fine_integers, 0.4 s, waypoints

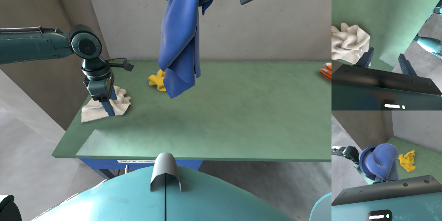R 467 -75 1236, 58 65 -50, 75 -66 0, 6. L 430 188 956, 0 1 -100, -99 -16 0, 70. Base. Head 0 48. Camera 108 0 1282, 67 0 -74, 0 -100 0
46727,-7511,123638,-22032,-9905,-12727,625,43028,18828,95565,-23855,20358,27,7001,0,0,0,-11,8378

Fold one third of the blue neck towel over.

47131,-7301,132433,-20738,-8972,-14326,506,43071,18817,95612,-23853,20357,22,7001,6,7,0,-14,8377
